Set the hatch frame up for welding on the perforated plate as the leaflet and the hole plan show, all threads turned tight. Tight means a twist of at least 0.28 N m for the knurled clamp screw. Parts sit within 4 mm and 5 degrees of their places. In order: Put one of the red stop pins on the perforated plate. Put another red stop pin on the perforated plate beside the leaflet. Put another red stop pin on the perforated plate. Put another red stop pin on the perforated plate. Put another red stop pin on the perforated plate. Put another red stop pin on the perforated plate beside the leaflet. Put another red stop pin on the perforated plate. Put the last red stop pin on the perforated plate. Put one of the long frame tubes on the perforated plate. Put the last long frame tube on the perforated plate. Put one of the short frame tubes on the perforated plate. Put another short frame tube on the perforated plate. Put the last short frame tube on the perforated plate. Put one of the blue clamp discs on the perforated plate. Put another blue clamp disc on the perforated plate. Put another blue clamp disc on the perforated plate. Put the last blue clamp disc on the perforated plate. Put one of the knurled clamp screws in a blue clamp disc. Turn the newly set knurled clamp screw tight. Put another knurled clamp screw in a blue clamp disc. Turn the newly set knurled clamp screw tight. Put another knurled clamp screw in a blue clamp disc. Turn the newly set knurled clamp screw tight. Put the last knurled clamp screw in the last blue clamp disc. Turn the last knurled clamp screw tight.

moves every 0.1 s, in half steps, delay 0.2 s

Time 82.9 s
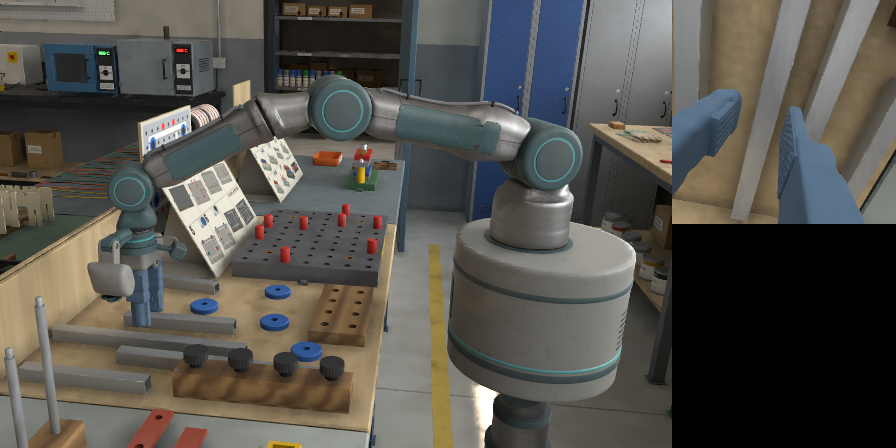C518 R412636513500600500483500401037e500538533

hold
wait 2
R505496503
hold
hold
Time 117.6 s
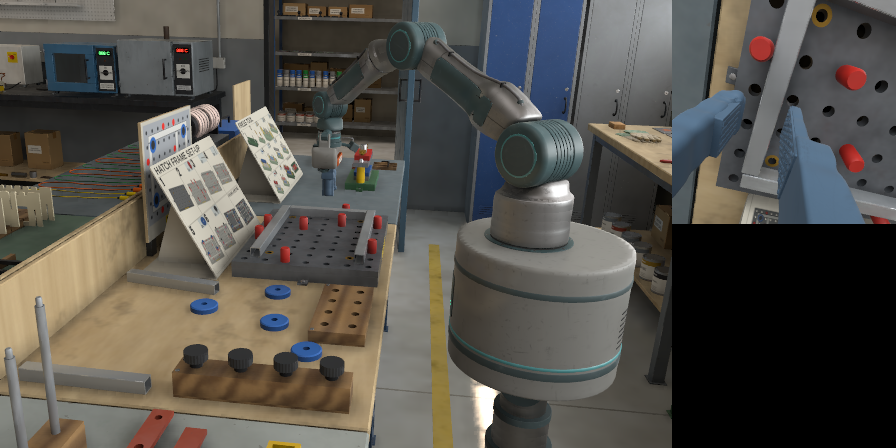C518 R492622697500600500488500401034e543514628

hold
hold
R499498494
R499496492
hold
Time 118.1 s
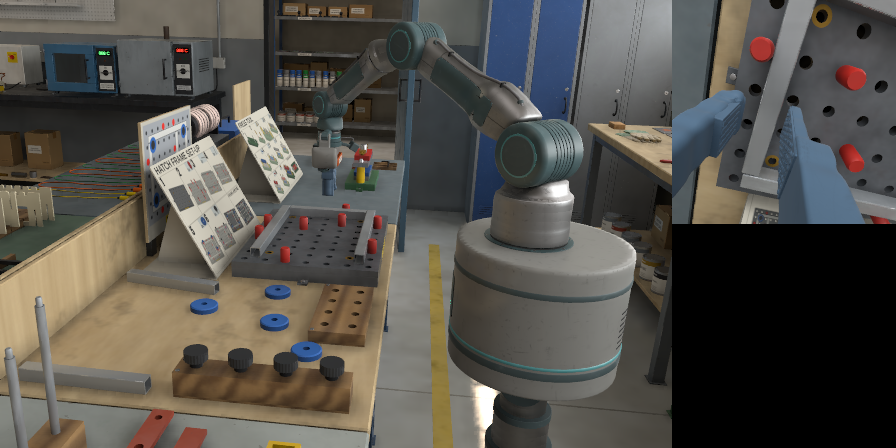C518 R492622697500600500488500401034e543515628

R502496496
hold
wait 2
B506504500
B517513500
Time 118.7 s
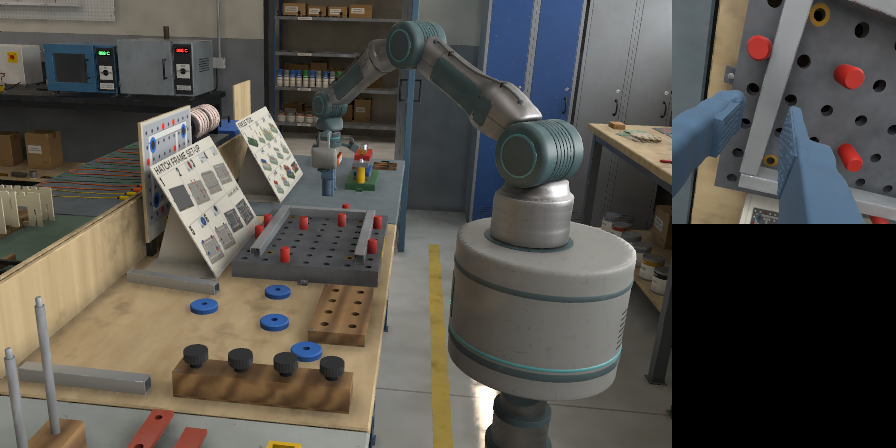C518 R492622696500600500488500401034e543514628

B531523500
B541529500
B544531500
B540529500
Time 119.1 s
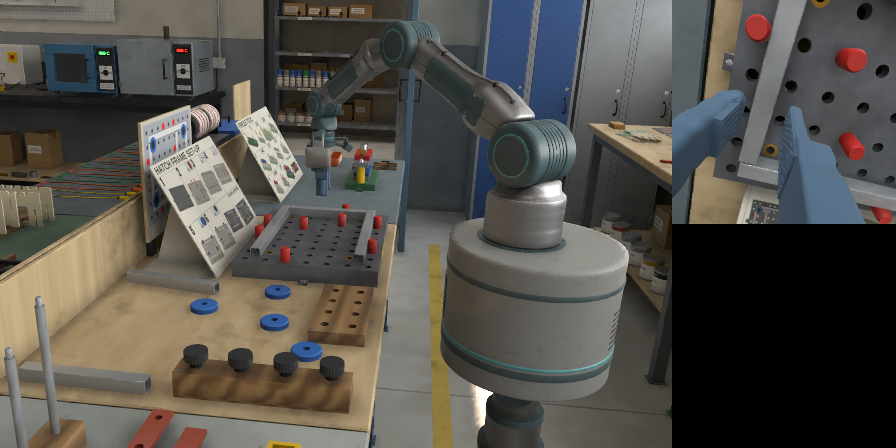C518 R482622694500600500488500401034e530515625

B530522500
B516512500
hold
hold
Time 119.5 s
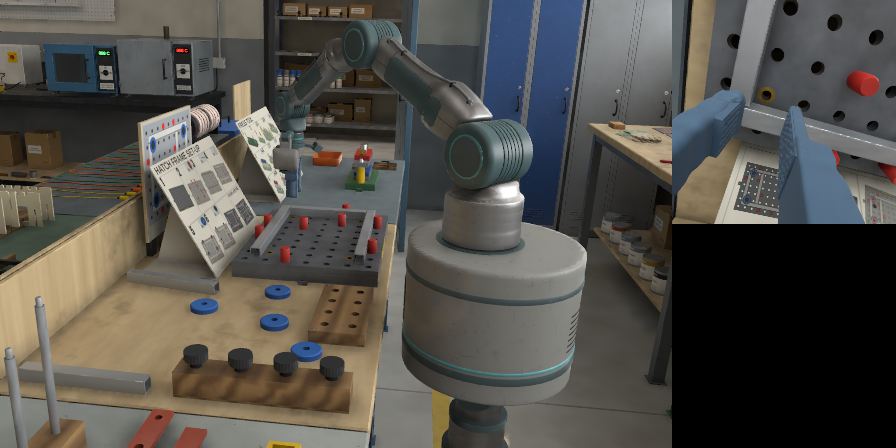C518 R464622690500600500488500401034e515514622

hold
hold
hold
hold
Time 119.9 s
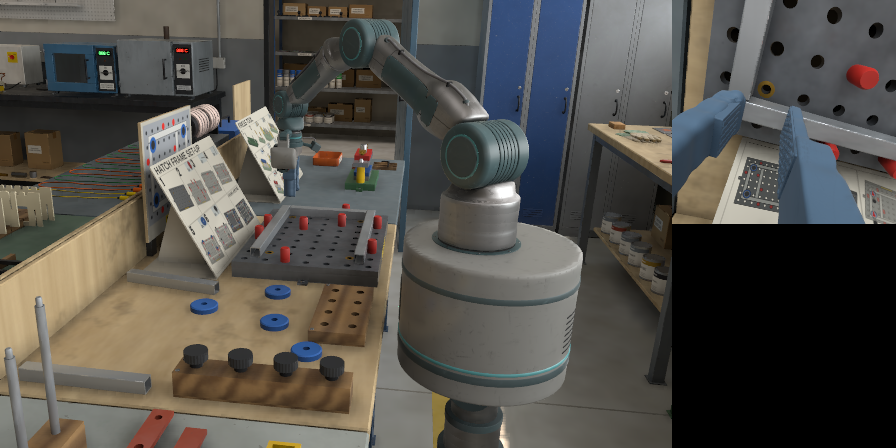C518 R465622691500600500488500401034e515514622

hold
R502476496500500500503
R501454490
R501432472
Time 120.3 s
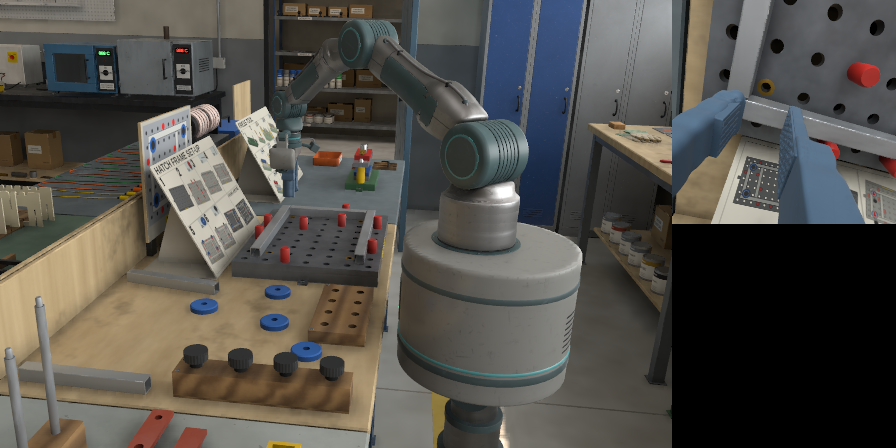C518 R465621690500600500488500401034e515514622

R502432445
R502450411502502500500
R505476383502504500500
R504492365502504498500
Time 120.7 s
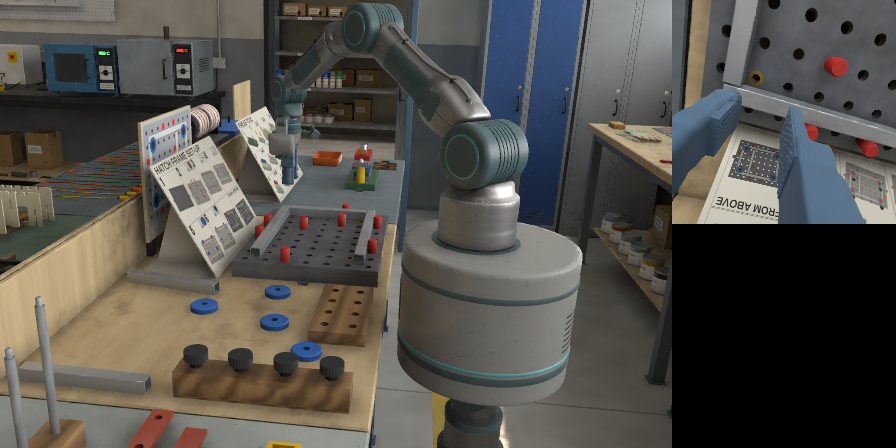C518 R464610684500600500488500401037e517505617

R504496360502504498500
R505498360502504498500
R506498360502504500500
R505496360502504500500
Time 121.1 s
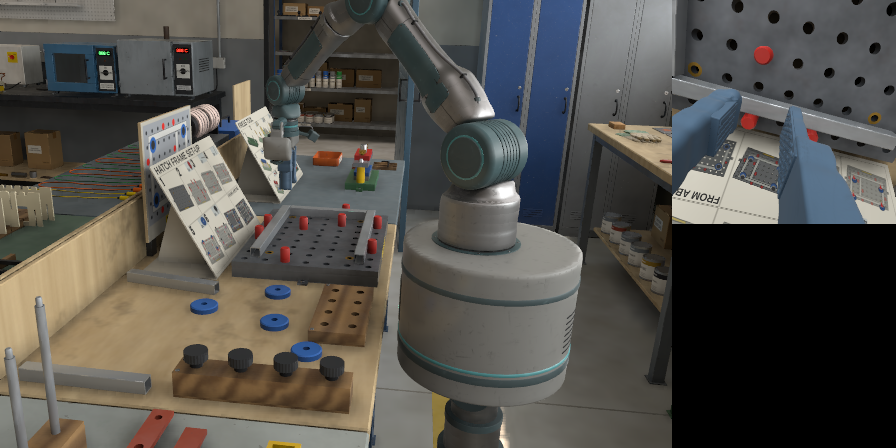C518 R465609654501600503485503401037e519487599

R502496360502504500500
R501496360502506498500
R496498361502506498500
R479498366502504500500
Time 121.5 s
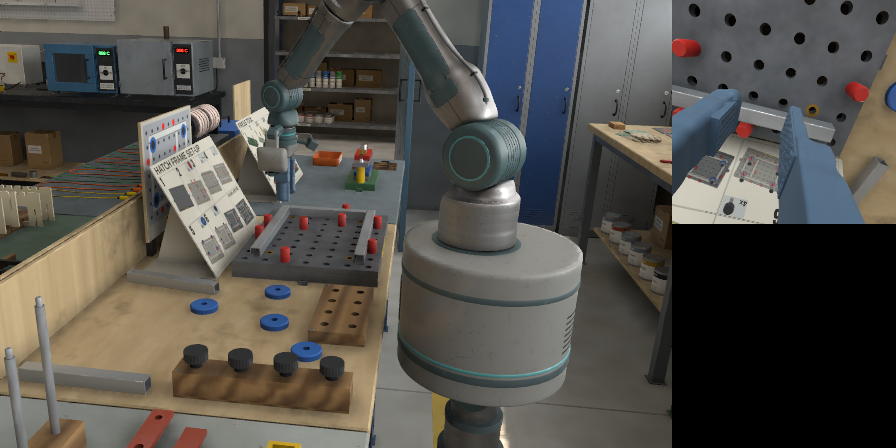C518 R466609627501600506482506402037e520478584

R458498372502504500500
R427498392502506500500
R402498412502506498500
R379500437502504500500
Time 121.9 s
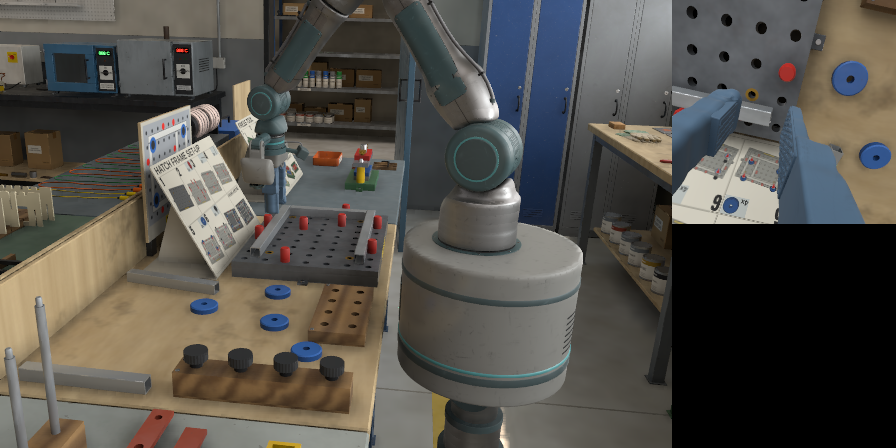C518 R460609604502600508479508403037e519475573

R370498453502504500500
R367498462502504501500
R370498465502504501500
R384504468502504501500
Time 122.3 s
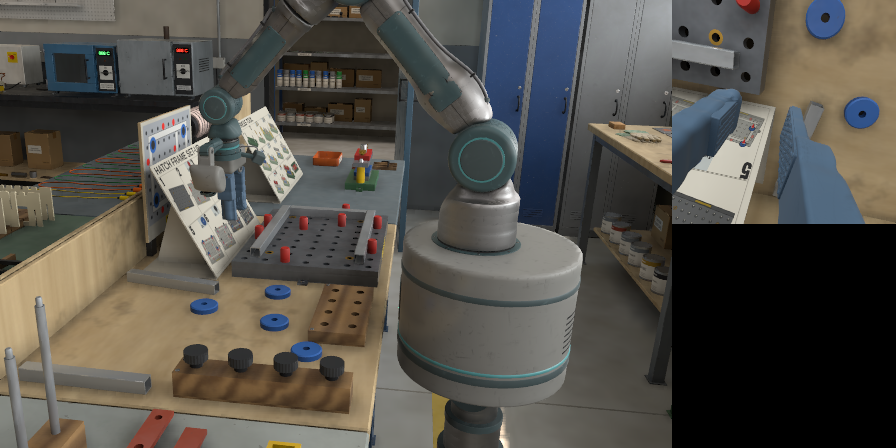C518 R433609591504599510475511404037e502485566

R402516474502504501500
R426548481
R447580488502502501500
R469602494502502501500
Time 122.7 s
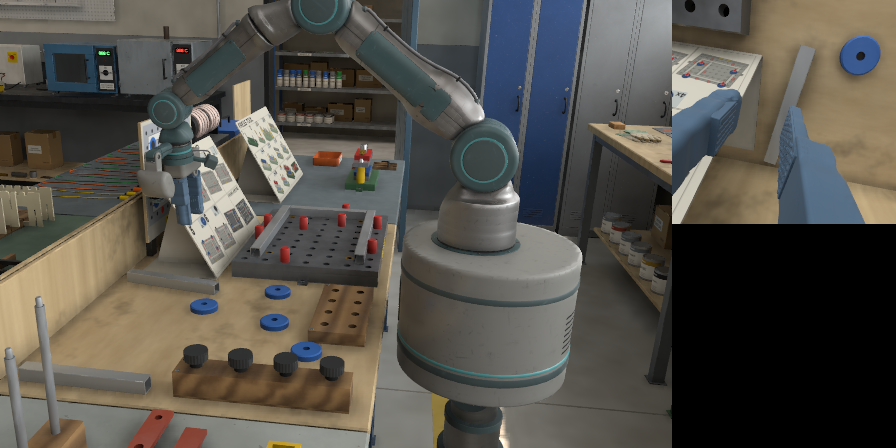C518 R412613585504599512472513405037e489498563

R485602498
R496584501501502504500
R501558502
R502528501
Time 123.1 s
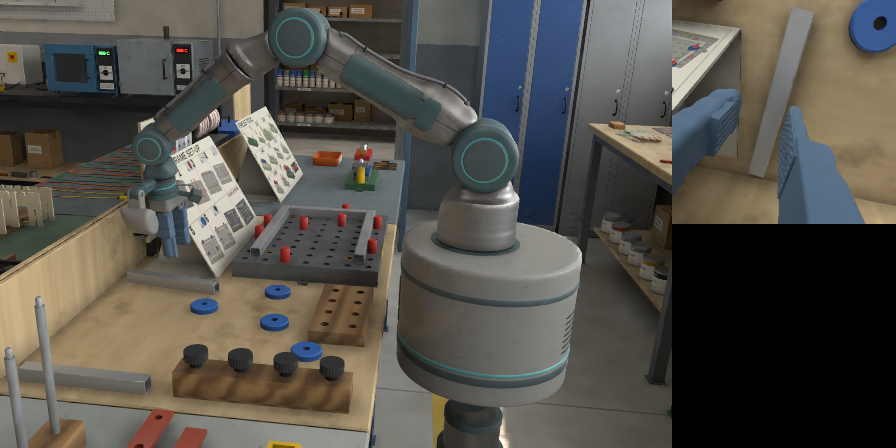C518 R408631584505599513471514405037e482509563

hold
hold
hold
hold
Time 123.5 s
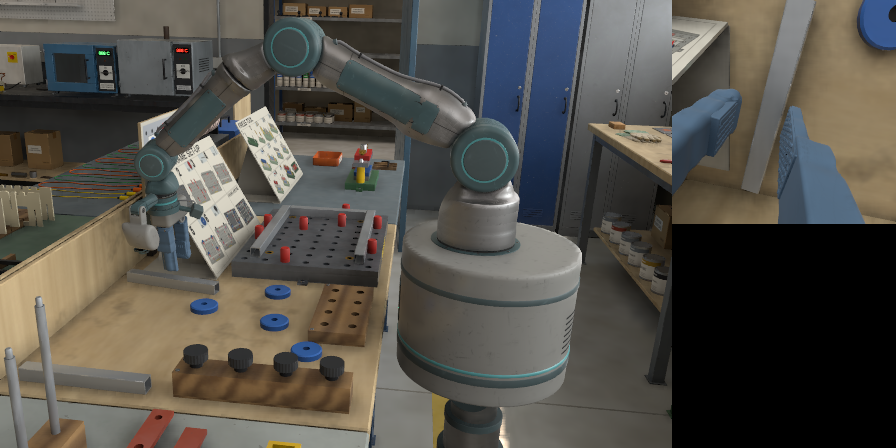C518 R408637584504599514471514405037e479514563

hold
R504498505
hold
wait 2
R496508501
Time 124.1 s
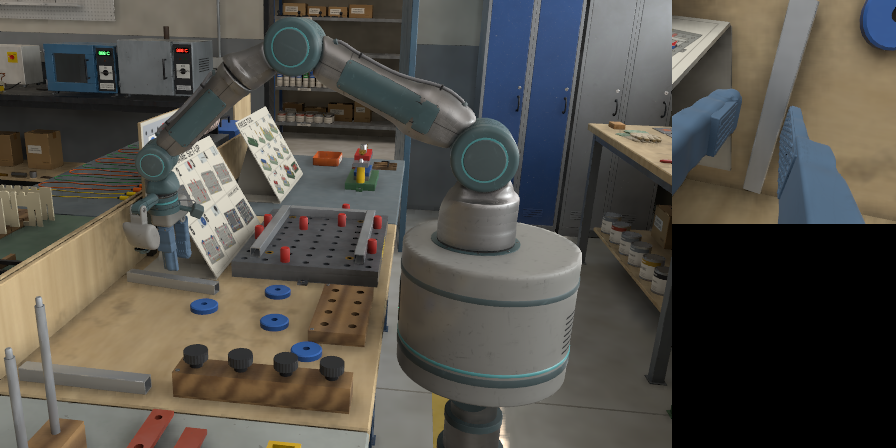C518 R408637584504599514471514405037e479514563

R490520503
R489536504500498500500
R490542503
R497542503
R502538506
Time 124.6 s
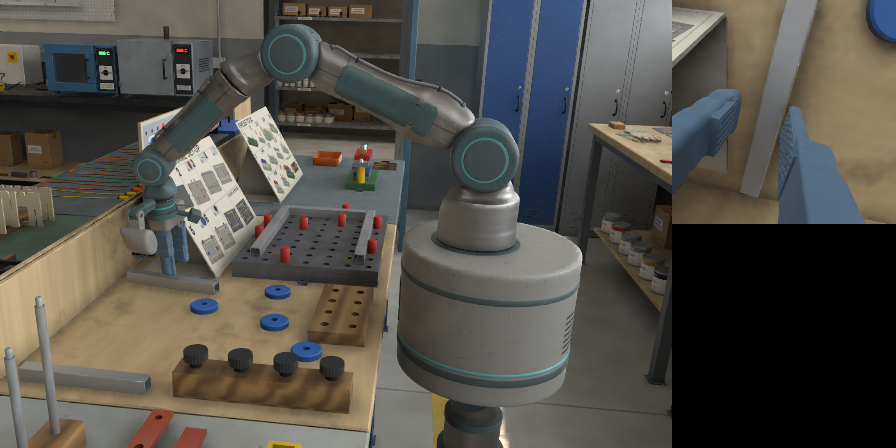C518 R405642585504599514471514405037e477520564

R504522505
hold
hold
R504496501500500500476
